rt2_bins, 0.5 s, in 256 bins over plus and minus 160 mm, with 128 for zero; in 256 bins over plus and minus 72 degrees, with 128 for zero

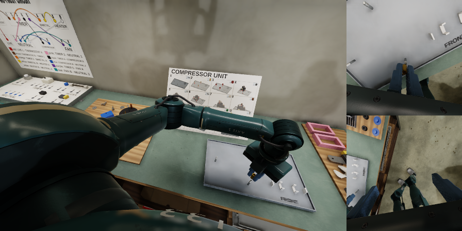R 368 -331 281, -1 0 -100, -57 -82 0, 110. L 450 -2 76, 1 0 -100, -31 -95 0, 10. Base. Head 41 41. Camera 93 55 553, 57 49 -66, 65 -76 0

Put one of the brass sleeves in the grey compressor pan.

0 128 128 128 128 128 128 0 127 126 119 128 128 128 254 128 128 128 128 128
